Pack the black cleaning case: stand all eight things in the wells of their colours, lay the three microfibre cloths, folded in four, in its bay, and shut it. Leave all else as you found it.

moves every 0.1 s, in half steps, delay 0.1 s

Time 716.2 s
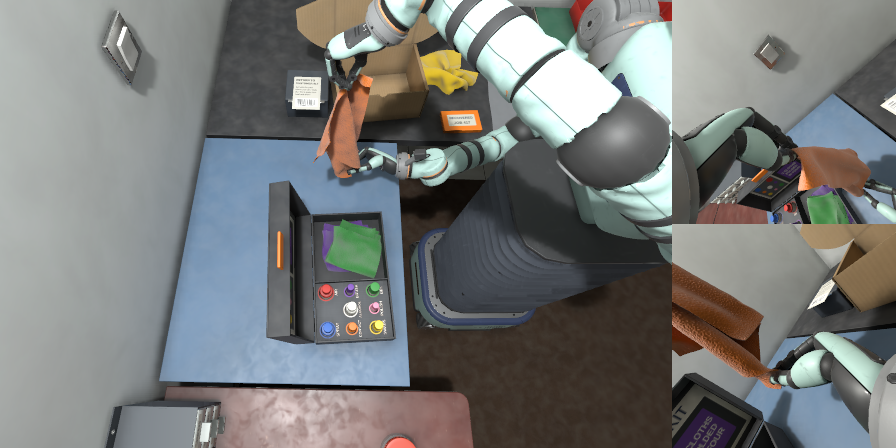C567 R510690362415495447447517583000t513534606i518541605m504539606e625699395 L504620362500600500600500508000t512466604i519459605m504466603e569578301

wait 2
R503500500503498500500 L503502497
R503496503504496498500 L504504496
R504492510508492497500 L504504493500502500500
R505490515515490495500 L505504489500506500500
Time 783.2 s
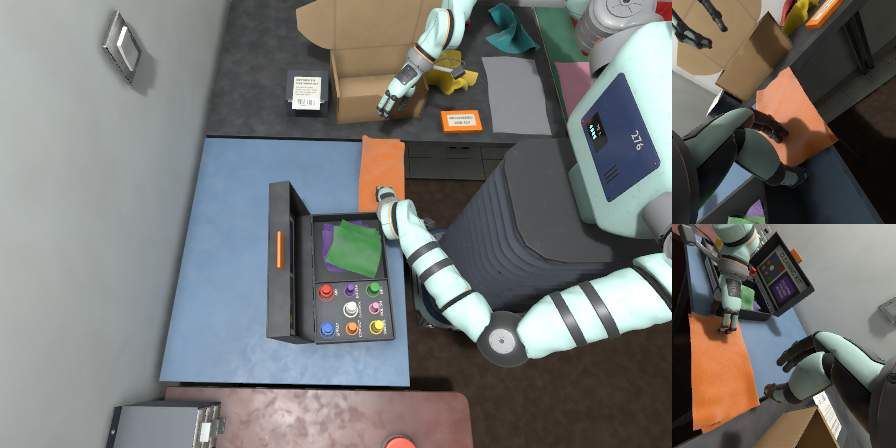C567 R536679395493600495418492443029t513519605i517560605m504560605e596610468 L533716347500600504514504401050t513492604i517429605m503429605e573663261

L500504503t500494500
L502504504i500505500m500505500
L503504506t500495500i500505500m500505500
L502504507i500505500m500505500
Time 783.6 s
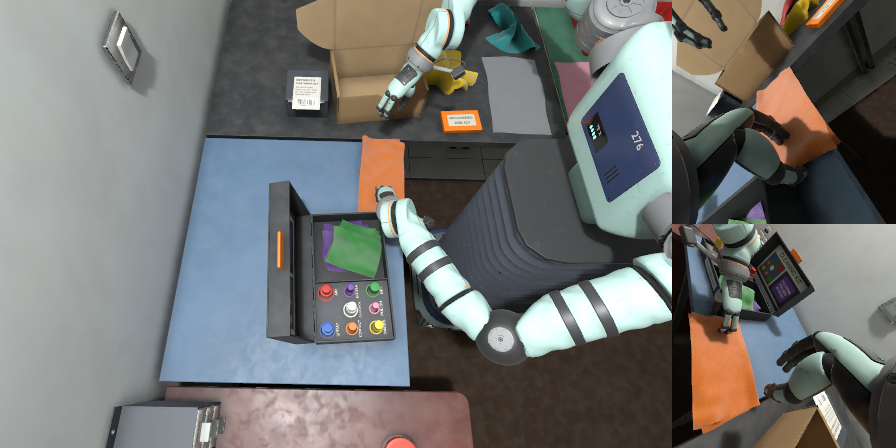C567 R536679395493600495418492443029t513519605i517560605m504560605e596610468 L533716348500600504514504401044t513490604i517434605m503434605e572663262

Lt500495500i500505500m500505500
L502504504t500495500i500505500m500505500
L500504506i500505500m500505500
L500504506t500495500i500505500m500505500
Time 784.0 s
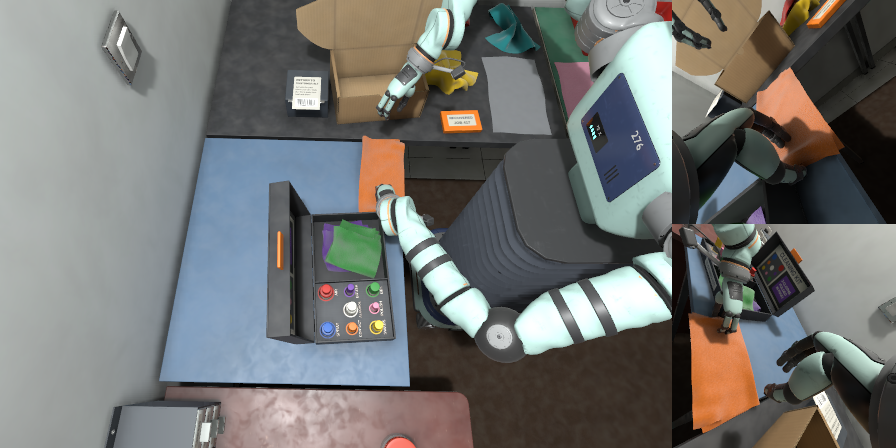C567 R536679395493600495418492443029t513519605i517560605m504560605e596610468 L533716349500600504514504401036t513488604i517440605m503440605e572663263

L502504504t500495500i500505500m500505500
L502504504t500494500i500505500m500505500
L502504504t500494500i500505500m500505500
L502504504t500494500i500505500m500505500
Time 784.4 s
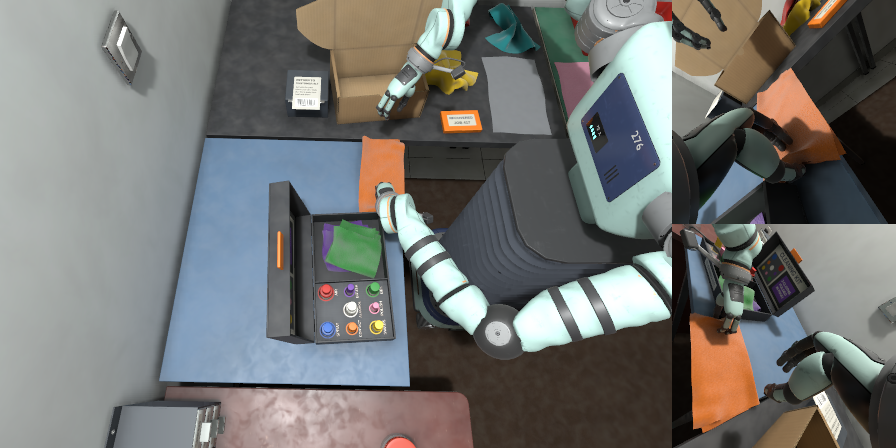C567 R536679395493600495418492443029t513519605i517560605m504560605e596610468 L532716351500600504514504401028t513486605i517446605m503446605e572663264

L502504504t500494500i500505500m500505500
L500504506t500493500i500506500m500506500
L500504506t500493500i500506500m500506500
L502504504t500492500i500506500m500506500
